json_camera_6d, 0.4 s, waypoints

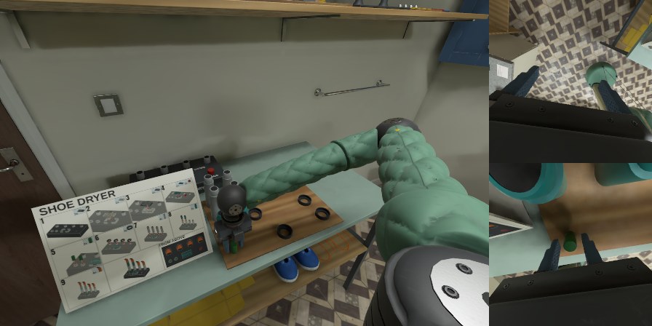R -36 280 712, 0 84 54, 90 -24 37, 40. L -836 158 -27, 0 84 54, 81 -31 49, 110. Base. Head -35 33. Camera 661, 0 -84 -54
{"right": {"position": [-0.036, 0.280, 0.712], "rotation": [-0.440, -0.489, 0.754, 0.898, -0.235, 0.371], "gripper": 0.040}, "left": {"position": [-0.836, 0.158, -0.027], "rotation": [-0.580, -0.442, 0.684, 0.814, -0.314, 0.488], "gripper": 0.110}, "base": [0.000, 0.000, 0.000], "head": [-0.619, 0.570]}

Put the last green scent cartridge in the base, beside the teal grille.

{"right": {"position": [-0.036, 0.279, 0.712], "rotation": [-0.439, -0.482, 0.758, 0.898, -0.236, 0.370], "gripper": 0.010}, "left": {"position": [-0.835, 0.158, -0.027], "rotation": [-0.580, -0.442, 0.684, 0.814, -0.313, 0.489], "gripper": 0.110}, "base": [0.000, 0.000, 0.000], "head": [-0.606, 0.571]}
